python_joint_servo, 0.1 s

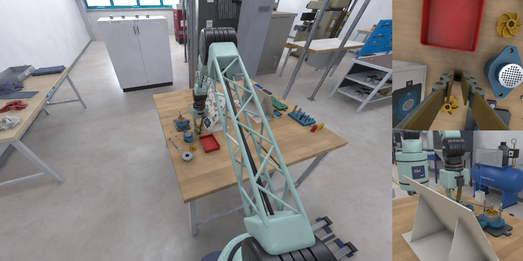R joints 10 62 83 0 36 -10, 921 -150 24, 0 0 -100, 0 100 0, 19. Torso joints 281. Camera 59 182 858, 70 -25 -66, -34 -94 0
arm.servo_j([0.167, 1.075, 1.444, 0.003, 0.623, -0.172])
arm.gripper.move(0.019)
torso.move(0.281)

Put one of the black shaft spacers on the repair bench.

arm.gripper.move(0.032)
